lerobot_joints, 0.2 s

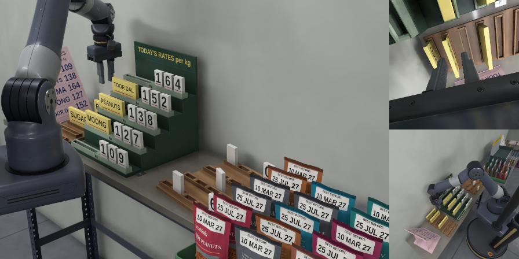R joints -53 48 63 1 69 126, 395 445 184, -1 1 -100, -96 -29 1, 27. Torso joints 498. Base. Camera -165 -1448 762, 40 84 -37, 90 -43 -2
{"j1.pos": -52.7, "j2.pos": 48.4, "j3.pos": 62.7, "j4.pos": 0.7, "j5.pos": 68.7, "j6.pos": 125.7, "grip.pos": 25, "t1.pos": 498.3, "forward.pos": 0.0, "left.pos": 0.0, "turn_left.pos": 0.0}

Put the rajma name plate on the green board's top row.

{"j1.pos": -54.5, "j2.pos": 55.3, "j3.pos": 56.2, "j4.pos": 0.8, "j5.pos": 68.0, "j6.pos": 127.4, "grip.pos": 25, "t1.pos": 498.3, "forward.pos": 0.0, "left.pos": -0.1, "turn_left.pos": 0.0}
